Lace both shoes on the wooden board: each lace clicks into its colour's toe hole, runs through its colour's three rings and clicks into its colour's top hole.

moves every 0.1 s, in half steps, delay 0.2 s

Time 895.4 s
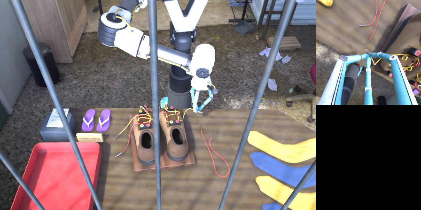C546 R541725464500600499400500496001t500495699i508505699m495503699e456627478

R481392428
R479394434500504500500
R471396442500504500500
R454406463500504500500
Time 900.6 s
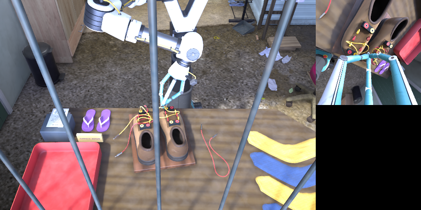C546 R505714461458588480413454482000t500496699i506505698m496503699e455617479

R528528483495470507500
R524524488497474503500
R515516495
R509506499498490499500
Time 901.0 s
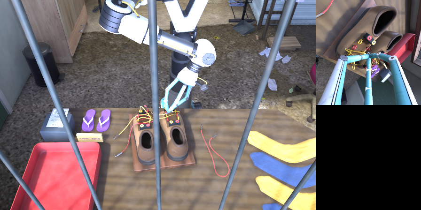C546 R510718455455584469422446469000t500496699i506505698m496503699e464618477

hold
hold
R503498503500500500500
hold
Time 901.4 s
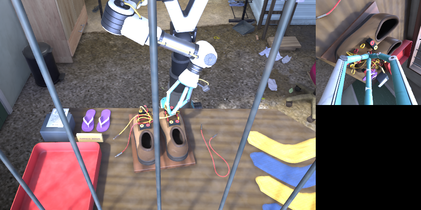C546 R511720454457583465424446465000t500496699i506505698m496503699e464618477

R500494504
R493484506
R485472511
R478460517
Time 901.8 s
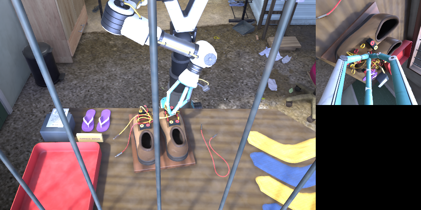C546 R511720455457583466424446465000t500496699i506505698m496503699e464618477

R475450531504500501500
R477442549509500504500
R478436562514500503500
R481434572516500504500
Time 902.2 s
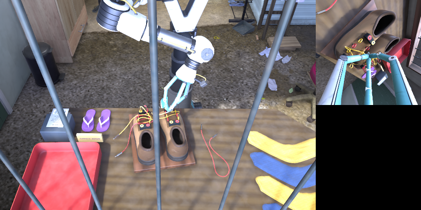C546 R507714458457584466424446464000t500496699i506505698m496503699e458613479

R479432576518500505500
R480432580518500505500
R482434579520500504500e471466521
R487438577520500504500e481452522
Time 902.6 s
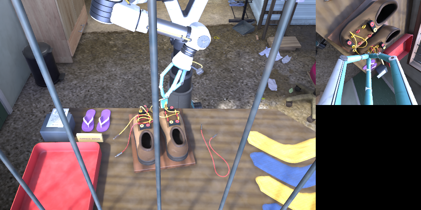C546 R503703470455585474425448459000t500496699i506505698m496503699e453608482

R497448568520500504500e501448520
R512464556518500505500
R533484543518500505500
R552504531520500504500
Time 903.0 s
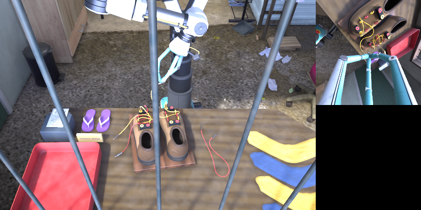C546 R501693482454587483426451453000t500496699i506505698m496503699e453600485

R570520519520500504500
R584534511518500503500
R589546502518500503500
R589556496519500501500
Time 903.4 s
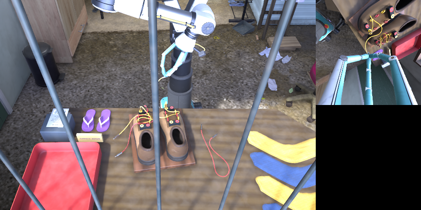C546 R509694488452587492427455448000t500496699i506505698m496503699e464603481

R584568488519500501500e578556475
R578578481517500500500
R572588474517500500500
R566596468517498500500
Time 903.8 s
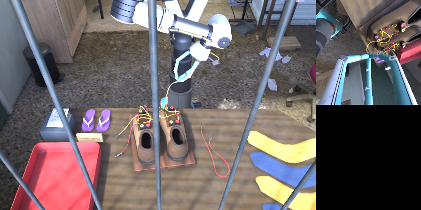C546 R524704487450587502428460443000t500496699i506505698m496503699e479612476

R561604464514498501500
R557604464514498501500
R550600470511500500500
R541592477507500498500
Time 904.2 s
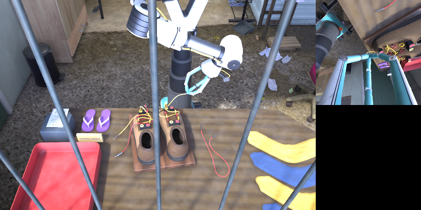C546 R535721482449585511429465439000t500496699i506505698m496503699e491627474

R534586485
R529580492501498498500
R524574494
R519564496
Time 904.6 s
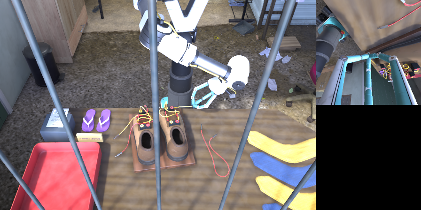C546 R541736479449585515428468438000t500496699i506505698m496503699e499638475

R513552499
R508538501
R504526501
hold
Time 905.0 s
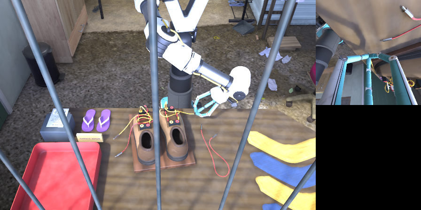C546 R544747478449585515429468437000t500496699i506505698m496503699e503645476

hold
hold
hold
Rt500496500i503502499m495502500
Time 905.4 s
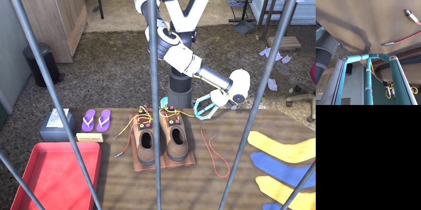C546 R545750478449585515429468437000t500496699i506505698m496503699e503646477

hold
Rt500496500i504502500m495502500
Rt500495501i506503502m494503501
Rt500495501i505502502m495503501
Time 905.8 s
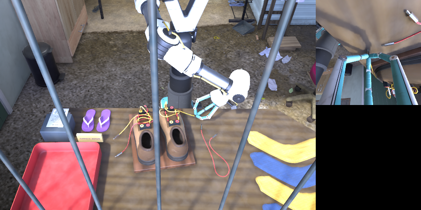C546 R545750478449585515429468437005t500492699i508506697m492505699e503646477

Rt500495500
Rt500496500
hold
hold
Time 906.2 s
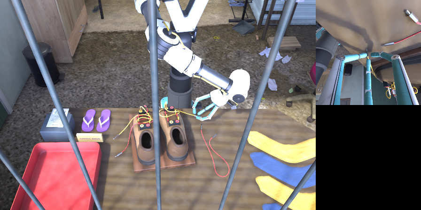C546 R545750478449585515429468437016t500486699i513508699m487508699e503646477

R501488503
R501478503t500501500i500499500
R499472502494506493500
R496474505488512487500
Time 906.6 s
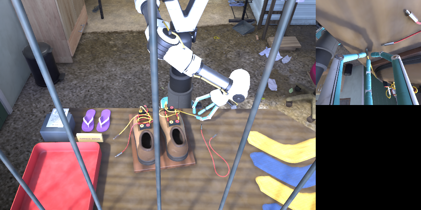C546 R545749478449585515429468437018t500485699i513508699m487508700e503645476

R492484505483520476500
R489492506480524469500
R486498508478528463500
R487500506478528462500
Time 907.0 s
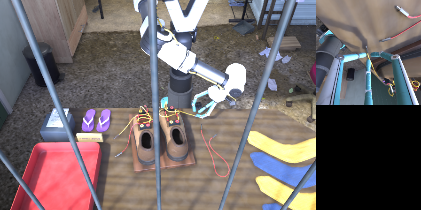C546 R544746478461591512420472447017t500485699i513507699m487508700e493641474

R489500506480530462500
R488504508483530461500
R488504508485530462500
R489504506488528465500
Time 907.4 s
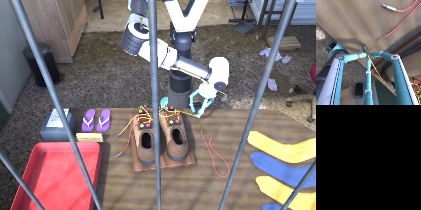C546 R543747478483598505408486464017t500485699i513507699m487508700e475638474

R493502506492518477500
R499500504496510488500
hold
hold
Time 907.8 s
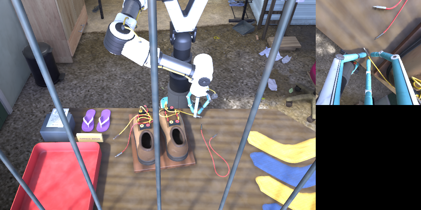C546 R543748478499600500403500476017t500485699i513507699m487508700e462639476

R501498503
hold
R502504505
R505516508497502501500
R507524509497504501500
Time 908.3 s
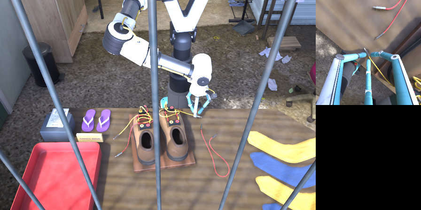C546 R543748479500600500403500477017t500485699i513507699m487508700e462639476

R506526507
R505518504500502500500
R503510503
hold
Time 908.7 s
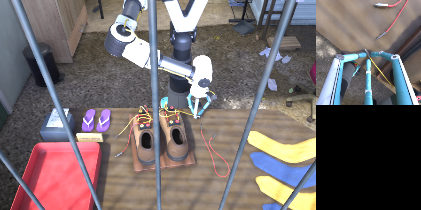C546 R543752479500600500402500478017t500485699i513507699m487508700e464641476

Rm500499500
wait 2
Rt500504500i496498500m504497500
hold
Rt500505500
Rt500505500i496498500m504498500
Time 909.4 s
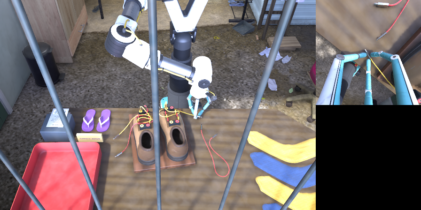C546 R544753480500600500402500478011t500488699i510506699m490506699e464642476

Rm504498500
Rt500505500i501500500m504498500
Rt500505500i501500500m504498500
Rt500506500m505498500
Rt500502499i497498499m502499499
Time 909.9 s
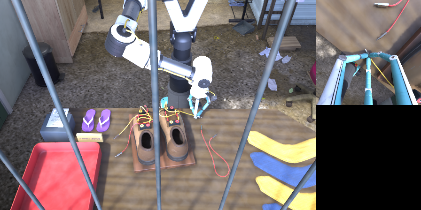C546 R544752480500600500402500478005t500493700i510506700m493504700e464642476

Rt500506497i491494497m508495496
Rt500507497i490494496
Rm508495496
Ri491495497
hold
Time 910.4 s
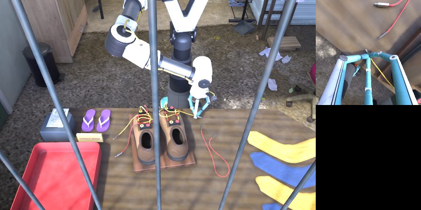C546 R544753480500600500402500478001t500495699i510505699m495503699e464642476

Rm508496497
hold
R499496502
R499484502
R501468503
R503456503
R503458503
R501472503
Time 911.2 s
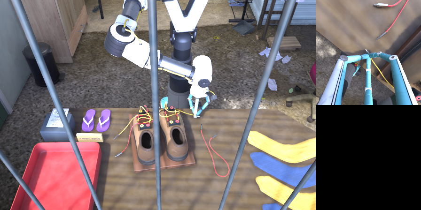C546 R544750480500600500402500478001t500495699i509505699m495503699e463639476

hold
hold
hold
R499476502
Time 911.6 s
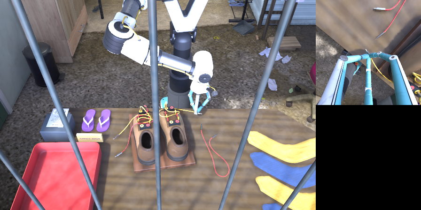C546 R544746480500600500402500478001t500495699i509505699m495503699e462638476

R495454507500502500500
R481424516500506500500
R464406527500510500500
R451394537500514500500
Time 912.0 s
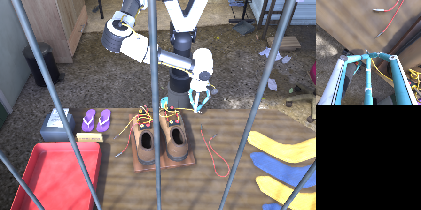C546 R542740480500600500402500479001t500495699i509505699m495503699e460634476

R445390541500516500500
R442390540502516501500
R438392538501516503500
R429398533501516503500e415444548
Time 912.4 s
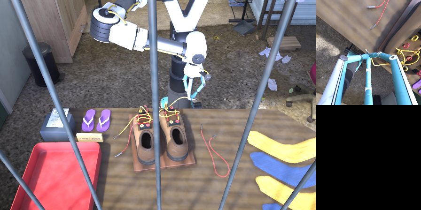C546 R533722486501600499401501488001t500495699i509505699m495503699e448625481

R421404527501516503500
R412412522502518501500
R404418516502518501500
R401422511502516501500
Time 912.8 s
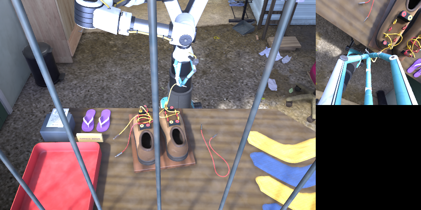C546 R520706490500600500400500497001t500495699i509505699m495503699e433616489

R401422507500516500500
R407420502499516502500
R415426499499516502500e422496586
R431454501501514503500e438500570
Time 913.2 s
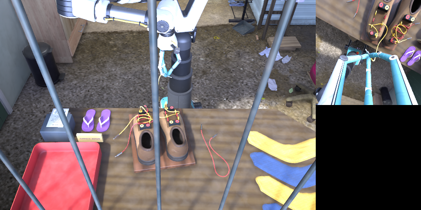C546 R503693491501600500400501507001t500495699i509505699m495503699e416614504

R450494506
R471546508
R490586503
R504604480499494502500
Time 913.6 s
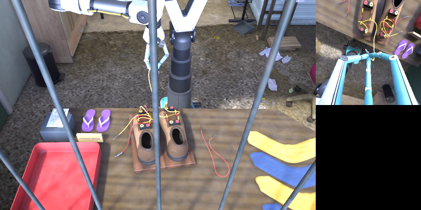C546 R493690491500600500401500513001t500496699i509505699m495503699e408615513

R513602456499490502500
R518590436497486503500
R522574427495482509500e544510448
R529550430490478520500e568494430
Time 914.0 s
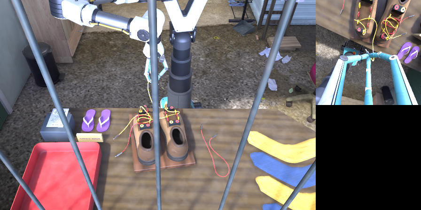C546 R494707485499600500400499509001t500495699i509505699m495503699e411622508

R537526433486476531500e593478416
R543510439483474538500
R545504440482474542500
R546502443483474545500
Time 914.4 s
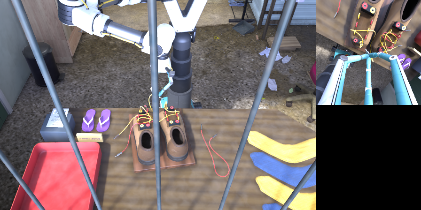C546 R498713473485599493401485496001t500496699i509505699m495503699e426619494

R543502444485474545500
R544504448488472542500
R540510451488472536500
R539520461490468526500
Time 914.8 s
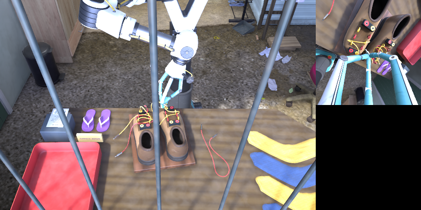C546 R504714462463591481410459484001t500495699i509505699m495503699e449616482

R535526471492466514500
R529528481495468507500
R523526490497474503500
R517516496
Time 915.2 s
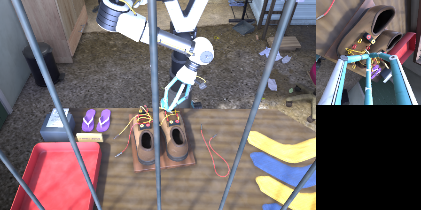C546 R510717456457585469420448470001t500495699i509505699m495503699e461616478

hold
R504500500500496500500
hold
hold
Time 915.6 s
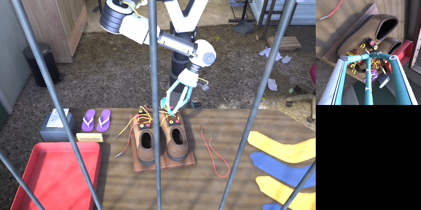C546 R512720454459584465422448465001t500495699i509505699m495503699e463617477

hold
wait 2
R501502503498500493500
R500508504498498489500
R500512504498498489500
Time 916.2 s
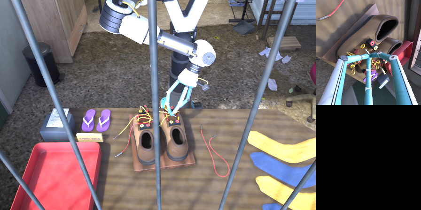C546 R512720454460585465422448464001t500495699i509505699m495503699e462617477

R503512503
R510510502
R515508499
R515508499501494498500
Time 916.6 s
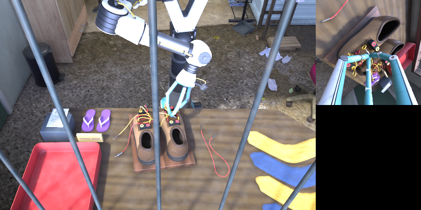C546 R512722454464586464420452464001t500495699i509505699m495503699e460619478

R513506501500488496500e495496502
R508506501500482494500e483492506
R504502500500480494500e469492509
R500498500500484489500
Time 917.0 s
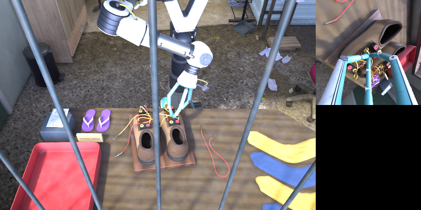C546 R515724454468587463421454460001t500495699i509505699m495503699e460618478

R497494501501488481500
R496496500502490473500
R493498502503490465500
R492502499504486457500
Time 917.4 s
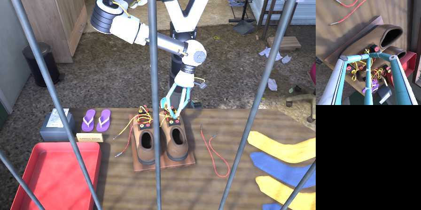C546 R515724454479590461421461453001t500495699i509505699m495503699e451618481

R492504499504484450500
R491504501504484446500
R491506501502488445500
R495502502501492460500
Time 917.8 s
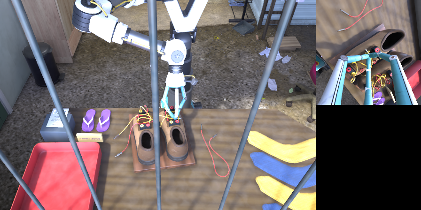C546 R515725453507593463418485445000t500496699i509505699m495503699e429623491

R498500499
hold
hold
hold
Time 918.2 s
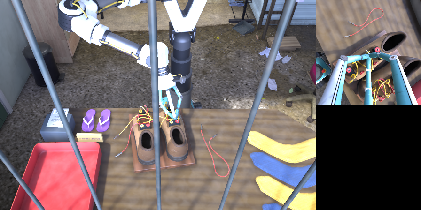C546 R515726453524590465418500442000t500496699i509505699m495503699e418627499

hold
R504498501500500500500t500505498i504502500
Ri503502499
Ri503502499
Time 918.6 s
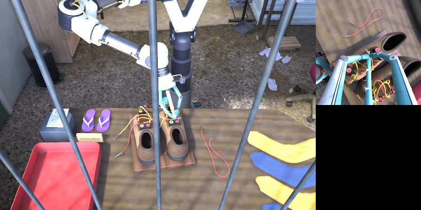C546 R515726453525590465418500442001t500496699i509506699m496504699e418627499

Ri503502500
Ri502501501
hold
hold
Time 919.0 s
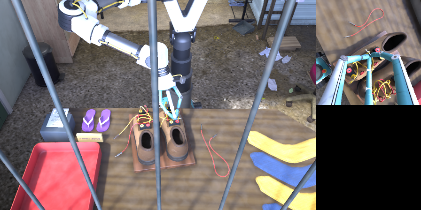C546 R515726453525590465418500442004t500497699i514508699m496505699e418627499

hold
hold
R503490503
R502484505
R507476505500496506500e505480498
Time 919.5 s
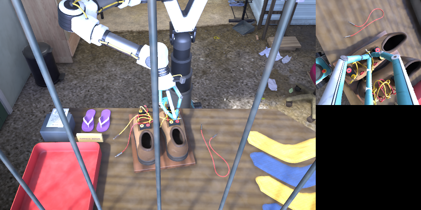C546 R515726453525590465418500442004t500497699i514508699m496505699e418627499

R509472504503492514500
R514476501504484527500
R520484497508478540500
R525490497510474547500
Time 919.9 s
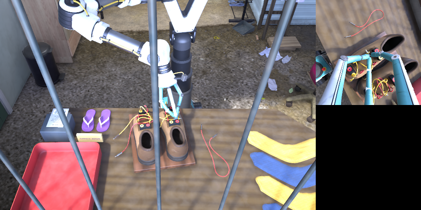C546 R516722453520592466421495439004t500497699i514508699m496505699e421623497

R527494496514472548500
R527494496515470549500
R526496495516470547500
R526496495518470548500
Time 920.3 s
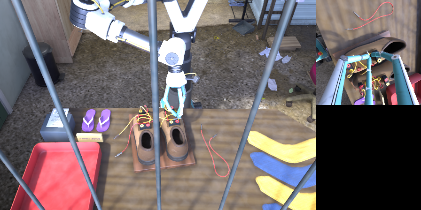C546 R518721453499597474435480427004t500497699i514508699m496505699e439617486

R526496495519470546500
R525498497520472542500
R522498498520476538500
R515498499514484525500
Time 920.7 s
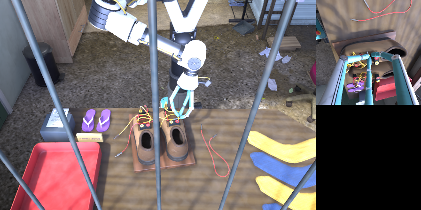C546 R521721452477596482456473414004t500497699i514508699m496505699e458615479

hold
hold
hold
hold
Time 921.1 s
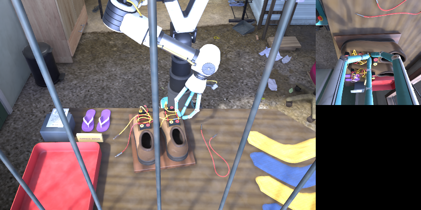C546 R522721452468594486465475410004t500497699i514508699m496505699e466616477

hold
Rt500488501m488504500
Rm484507503
Rm483508504
Rm483509502
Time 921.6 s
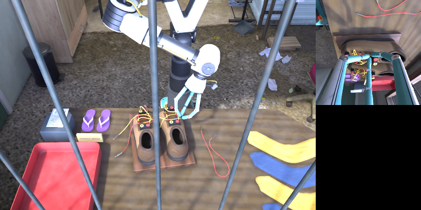C546 R522721452468594486465475410011t500490699i514508699m491506699e466616477

R501498503499500502500m486508501
Rm486508500
Rm486508499
Rm487508499
